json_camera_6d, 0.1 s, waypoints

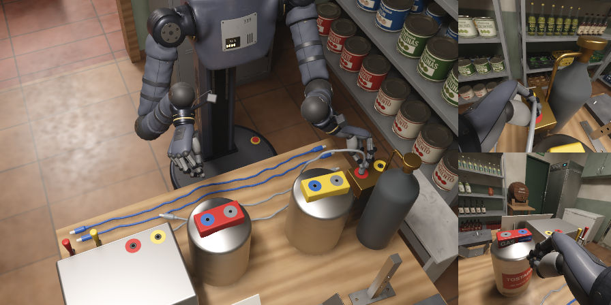R -81 55 1348, 40 84 37, -38 52 -77, 0, tips 16 46 121, 25 53 126, 4 48 125, -10 41 60, -22 40 55. L 381 32 1386, 26 93 27, -91 33 -24, 0, tips 16 -41 123, 23 -49 123, 8 -62 124, -10 -42 56, -22 -42 51. Base. Camera 2165, 1 -60 -80
{"right": {"position": [-0.081, 0.055, 1.348], "rotation": [0.832, -0.169, -0.528, -0.381, 0.518, -0.766], "gripper": 0.000, "thumb": [0.016, 0.046, 0.121], "index": [0.025, 0.053, 0.126], "middle": [0.004, 0.048, 0.125], "ring": [-0.010, 0.041, 0.060], "little": [-0.022, 0.040, 0.055]}, "left": {"position": [0.381, 0.032, 1.386], "rotation": [0.314, 0.184, -0.931, -0.913, 0.326, -0.243], "gripper": 0.000, "thumb": [0.016, -0.041, 0.123], "index": [0.023, -0.049, 0.123], "middle": [0.008, -0.062, 0.124], "ring": [-0.010, -0.042, 0.056], "little": [-0.022, -0.042, 0.051]}, "base": [0.000, 0.000, 0.000]}

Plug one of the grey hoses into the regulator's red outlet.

{"right": {"position": [-0.079, 0.058, 1.348], "rotation": [0.838, -0.172, -0.518, -0.366, 0.527, -0.767], "gripper": 0.000, "thumb": [0.015, 0.045, 0.123], "index": [0.024, 0.051, 0.125], "middle": [0.004, 0.050, 0.125], "ring": [-0.011, 0.041, 0.060], "little": [-0.021, 0.040, 0.054]}, "left": {"position": [0.381, 0.048, 1.401], "rotation": [0.323, 0.205, -0.924, -0.914, 0.319, -0.249], "gripper": 0.000, "thumb": [0.023, -0.084, 0.093], "index": [0.018, -0.030, 0.113], "middle": [0.004, -0.037, 0.111], "ring": [-0.010, -0.043, 0.055], "little": [-0.022, -0.042, 0.051]}, "base": [0.001, 0.000, 0.001]}
